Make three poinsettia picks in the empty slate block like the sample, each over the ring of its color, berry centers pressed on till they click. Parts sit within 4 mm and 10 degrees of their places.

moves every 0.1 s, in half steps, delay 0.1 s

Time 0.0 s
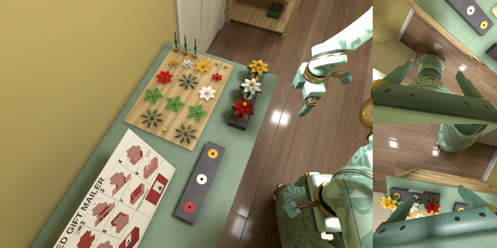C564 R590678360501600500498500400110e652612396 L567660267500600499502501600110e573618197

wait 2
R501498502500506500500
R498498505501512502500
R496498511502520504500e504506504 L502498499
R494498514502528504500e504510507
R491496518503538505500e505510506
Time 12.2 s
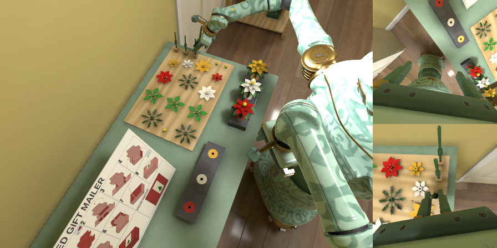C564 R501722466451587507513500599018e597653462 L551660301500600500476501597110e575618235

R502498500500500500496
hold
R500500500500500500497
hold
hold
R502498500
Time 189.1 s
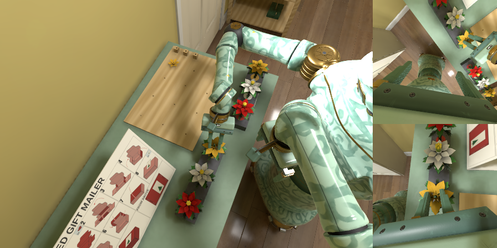C564 R518709330492587451401500517025e540665427 L551660301501600500476501597110e575618235

R507440535
R501436555500504500497
R490450578502512500500
R477472595504520497497
R467490603504524497500
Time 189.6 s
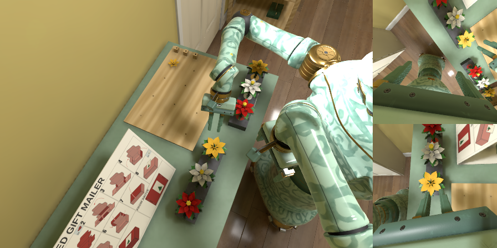C564 R517696344488587452403500523019e547659436 L551660301500600500476500597110e575618235

R463504604504524499500
R463510604504524499500
R465512604504526499500
R465512604504526499500
R465514604504526497503
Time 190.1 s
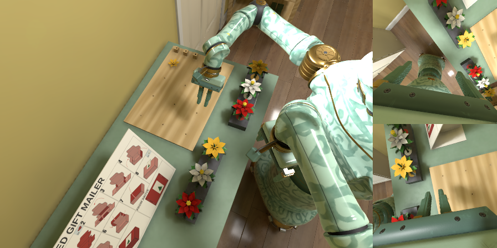C564 R507698372479588458411500545019e562659450 L551660301500600500476500597110e575618235

R465518604504526497500
R466520601504526499497
R466522601504526499500
R466522601504526497500
R465526604504524497500
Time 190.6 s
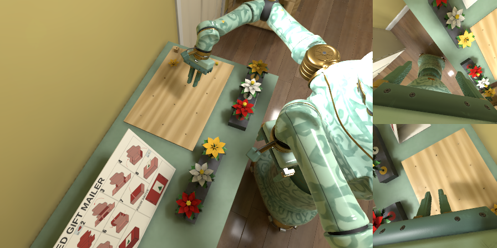C564 R497703400472590466424501565019e573659456 L551660301500600500476500597110e575618235

R466528601504524497500
R468530601504526497500
R468530599504526499503
R466532599504524499500
R468534599504524497497
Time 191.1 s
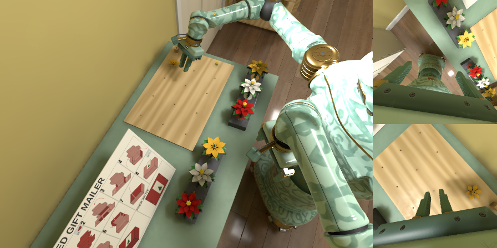C564 R487711428467591475441501581022e576660457 L551660301500600500476500597110e575618235

R467536597504524497500
R468536593504524497500e471506488
R471536586504522499500e468504486
R476528569502518500500
R483518545502512500500
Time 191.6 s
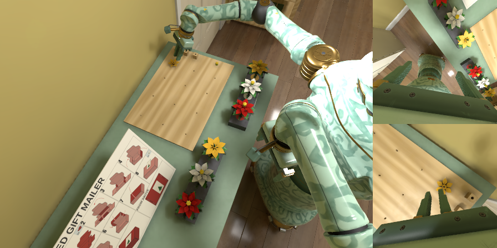C564 R479721453466593484460501591019e570661454 L551660301500600500476501597110e575618235

R490508522502506500500
R498502509502502500503
hold
hold
R500498498500500502497
